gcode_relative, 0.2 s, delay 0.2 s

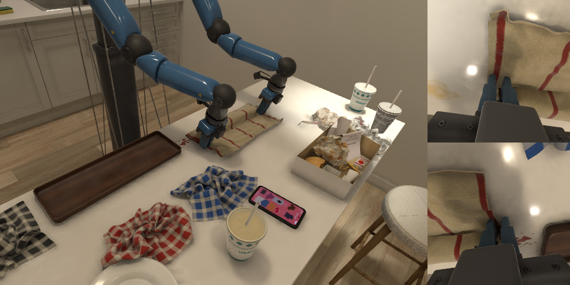R 544 -70 939, -26 1 -97, -1 -100 -1, 12. L 550 276 940, -25 -1 -97, 0 -100 1, 12. Base. Camera 1043 -650 1560, -49 61 -63, 73 67 9

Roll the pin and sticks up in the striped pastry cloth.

T1 G91 G1 X2.8 Y-0.6 Z8.7 A0.0 B-0.3 C0.0 S11.9
T2 G91 G1 X3.3 Y1.9 Z10.2 A0.3 B-0.7 C0.0 S12.1
